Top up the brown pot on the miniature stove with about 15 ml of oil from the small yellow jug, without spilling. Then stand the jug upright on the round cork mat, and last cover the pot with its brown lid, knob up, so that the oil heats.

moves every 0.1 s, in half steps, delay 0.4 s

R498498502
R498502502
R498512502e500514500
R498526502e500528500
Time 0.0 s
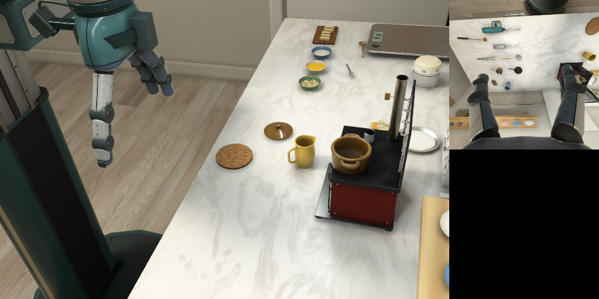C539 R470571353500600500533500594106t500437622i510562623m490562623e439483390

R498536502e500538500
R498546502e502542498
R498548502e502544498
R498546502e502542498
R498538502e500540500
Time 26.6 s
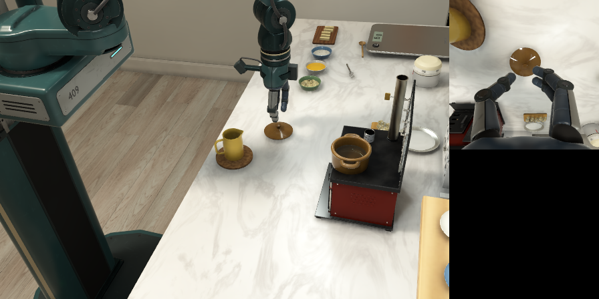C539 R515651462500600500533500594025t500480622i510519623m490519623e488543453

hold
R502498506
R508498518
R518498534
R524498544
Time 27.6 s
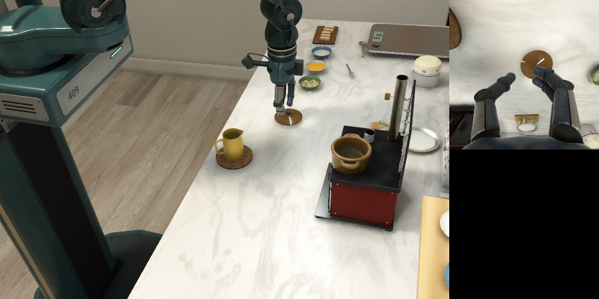C539 R519652470500600500533500594025t500480622i510520623m490519623e489546458

R498498500
hold
hold
R498506498t500502500i500498500m500499500
R498514498t500505499i500495499m500496500
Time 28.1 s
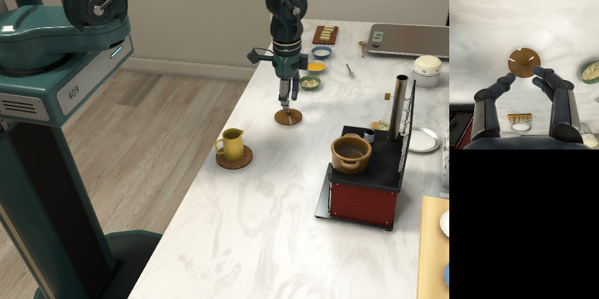C539 R522652474500600500533500594025t500480622i510520623m490519623e489548461

R496524498t500501500i500498500m500499500
R496528498t500505499i500496499m500496499
R498522496t500503500i500496500m500496500
R498514496t500503500i500496500
Rt500503501i500496501m500497501
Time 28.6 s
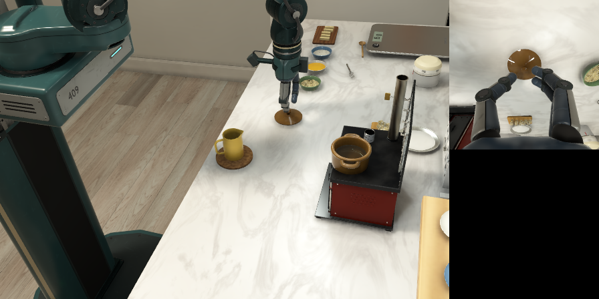C539 R522654474500600500533500594020t500482622i510517623m490517623e490550461

Rt500503501i500496501m500496501
Rt500504500i500495500m500496500
Rt500505500i500494500m500494500
R496502498t500501500i500494500m500494500
Ri500494500m500495500
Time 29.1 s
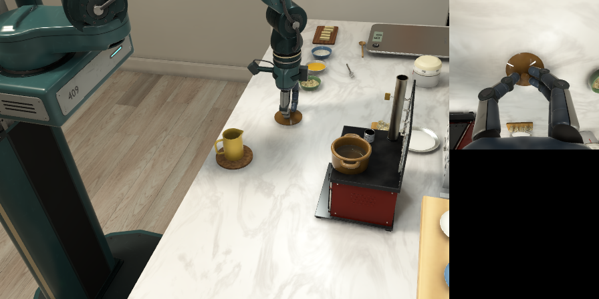C539 R522658474500600500533499594012t500486622i510513623m490513623e491553462

Rt500500499i500493499m500494499
Rt500504499i500497499m500498499
R496502496t500508497i500496498m500496498
R496496496t500512495i500494497m500494497
R496488496t500512495i500492497m500492497
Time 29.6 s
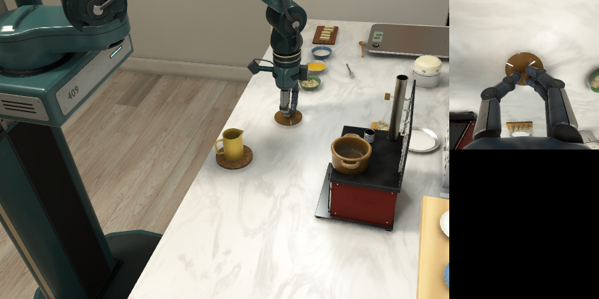C539 R522658474501600501533499594006t500487623i510508624m490507624e491553462

R496472498i500491496
R496458500t500510496m500492496
R498454500
R498458498
R498470498
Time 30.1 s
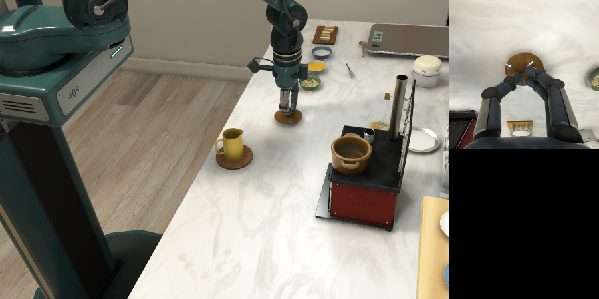C539 R522657473500600500533500594002t500490622i510508623m490506623e491552462

R498482500
hold
R498496500m500494497
hold
hold
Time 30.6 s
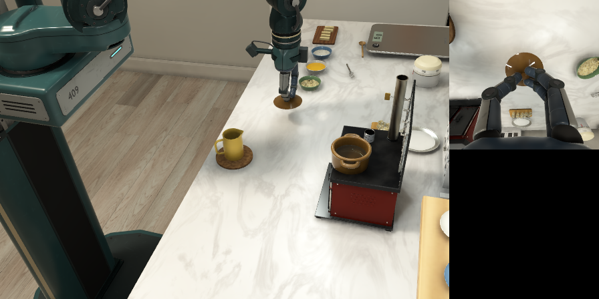C539 R521647473500600500533500594002t500490622i510508623m490505623e488545460

R500494492
R502488482
R504480468
R508470454
R512460438
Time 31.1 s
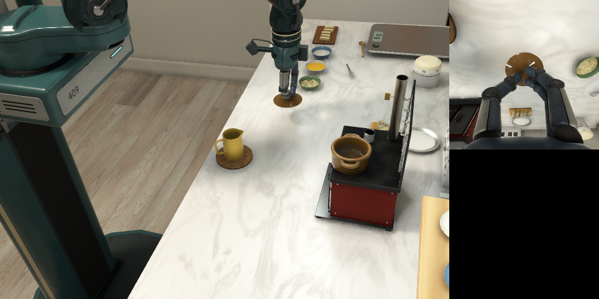C539 R522646473500600500533500594002t500490622i510508623m490505623e487544460

R516454426
R518450420
R518448418
R518446416
R518446416
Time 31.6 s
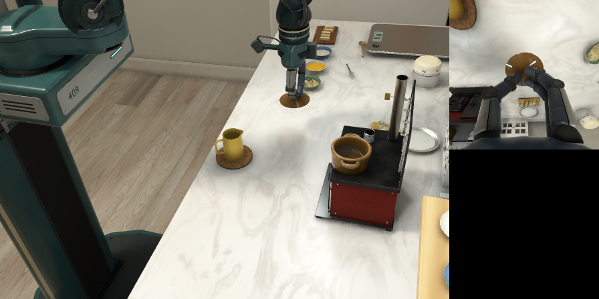C539 R525638461500600500533500594002t500490622i510508623m490505623e486540452

R518446416
R518448416
R518452414
R520458414
R520470412
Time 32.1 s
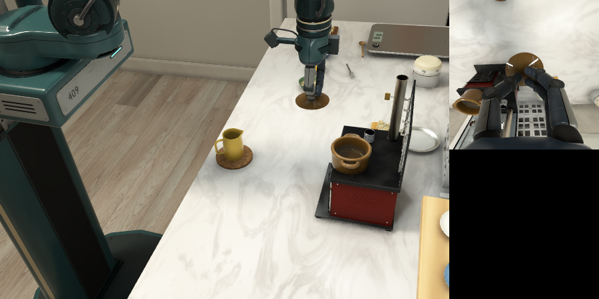C539 R531624439500600501533499594002t500490622i510508623m490505623e483534437

R518480416
R514488428
R510494444
R506498460
R504500474
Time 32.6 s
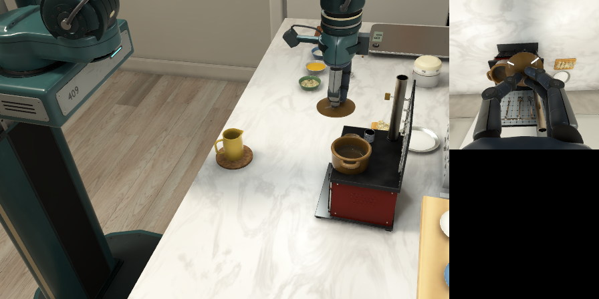C539 R538613413500600501533499594002t500490622i510508623m490505623e484537422

R502500482498502500500
R500498490
R498498496
hold
hold
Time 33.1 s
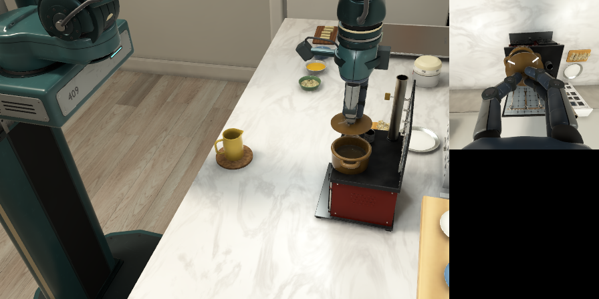C539 R540612403500600500533500594002t500490622i510508623m490505623e486542417

R498510498498500494500
R498524498498500490500
R496534498498498484500
R496538498498498480500
R494530498500500482500
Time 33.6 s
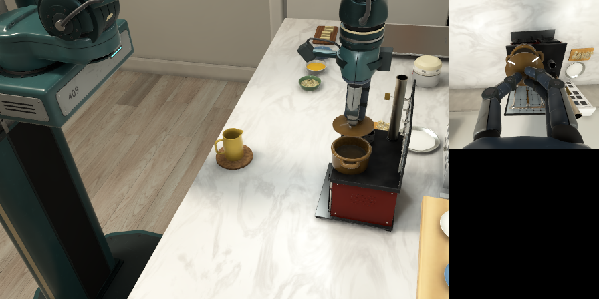C539 R541613402500600499534500594002t500490622i510508623m490505623e486543417

R492518500500500486500m500494498
R490508502498500490500
R488502502500500498500
R492502502502500510500
R498504500504500518500
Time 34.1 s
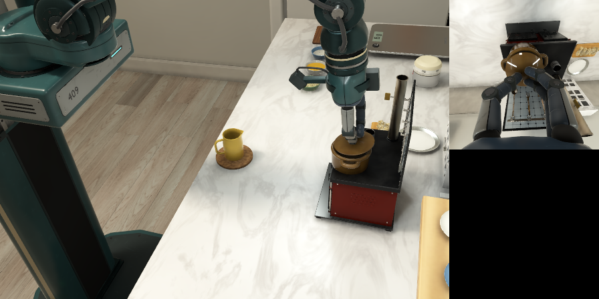C539 R541622401515599498533497594002t500490622i510508623m490505623e483539416

R502506500504500522500
R502506500502500522500
R500504500500500514500
hold
hold
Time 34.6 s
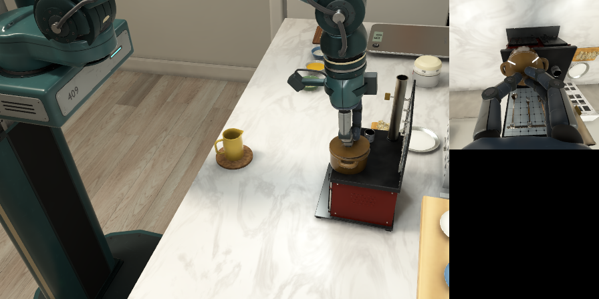C539 R540623402509600499533498594002t500490622i510508623m490506623e483540416

hold
hold
hold
hold
hold
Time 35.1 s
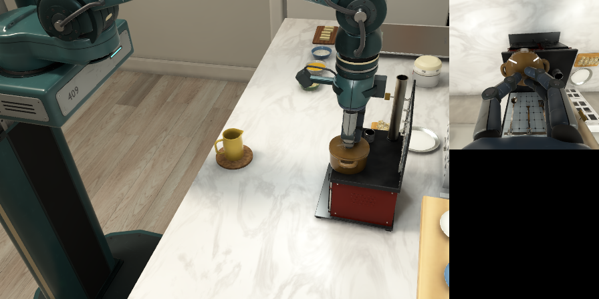C539 R540624402500600500533500594002t500490622i510507623m490505623e487547416

Rt500505498i500496498m500497499
Rt500499500i500499500m500499500
Rt500499500i500502500m500502500
Rt500498500i500503500m500503500
Rt500497500i500504500m500505500
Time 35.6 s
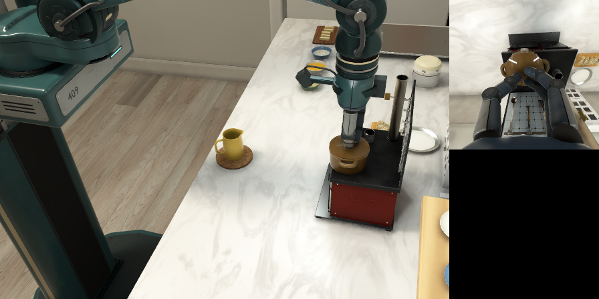C539 R540624402500600500533500594002t500490622i510507623m490505623e487547416

Rt500493499i500508500m500511500
Rt500493500i500509501m500512501
Rt500496500i500509501m500511501
Rt500501500i500507501m500508501
hold
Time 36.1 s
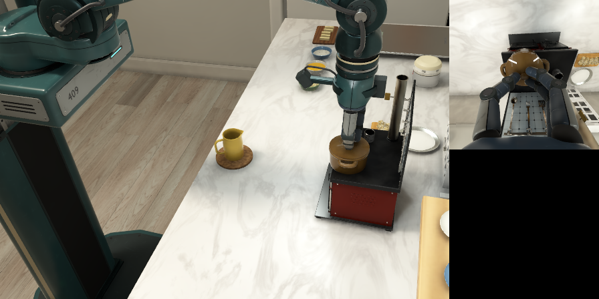C539 R540624402500600500533500594008t500486622i510510622m490508622e488547416

R496492498t500492500i500514500m500509500
R496482498t500488500i500518499m500510500
R492466500t500489500i500510500m500507500
R486448504i500502500
R472438508
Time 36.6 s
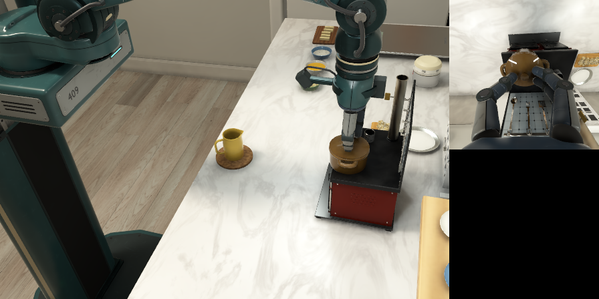C539 R540624402500600500533500594023t500482622i510519623m490521623e487547416

R454438514i500497500
R442444520
R440452520i500499500
R450462516
R466476510
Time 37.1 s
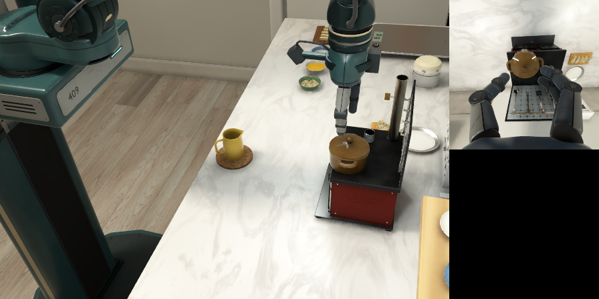C539 R534610404500600499533500594045t500470622i510530623m490529623e481535418

R482488506
R492494502
hold
hold
hold
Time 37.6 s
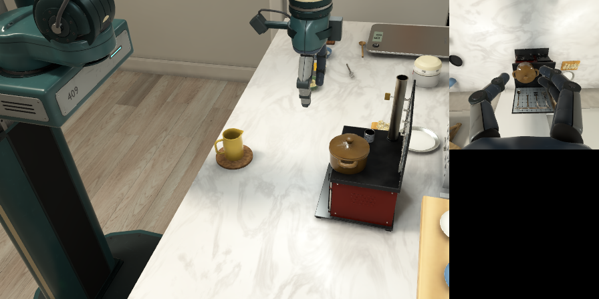C539 R524601408500600499533500594045t500470622i510529623m490529623e470524420

hold
hold
hold
hold
hold
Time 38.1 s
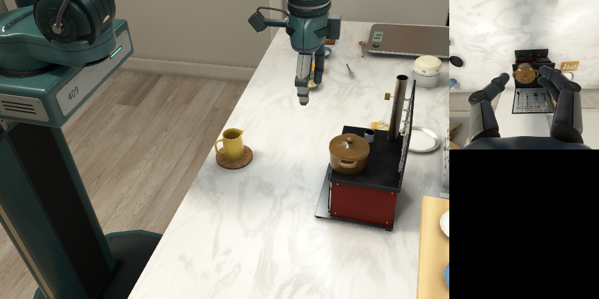C539 R523601408500600500533500594045t500470622i510529623m490529623e470524420

hold
hold
hold
hold
hold
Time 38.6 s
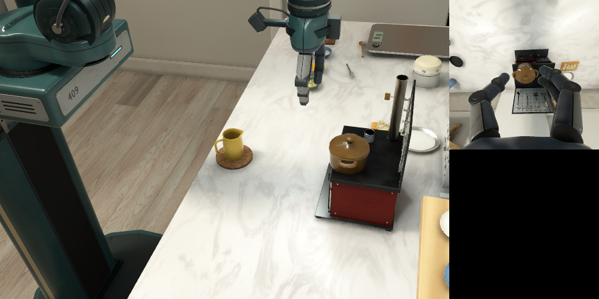C539 R524601408500600500533500594045t500470622i510529623m490529623e470524420

hold
hold
hold
hold
hold
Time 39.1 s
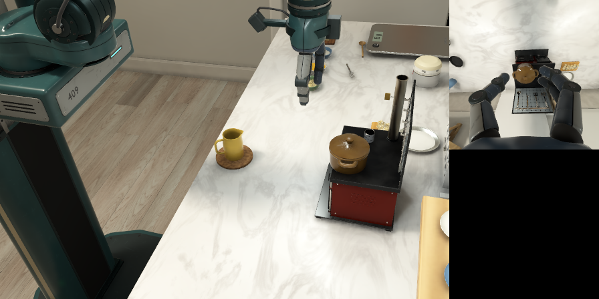C539 R524601408500600500533500594045t500470622i510529623m490529623e470524420

done
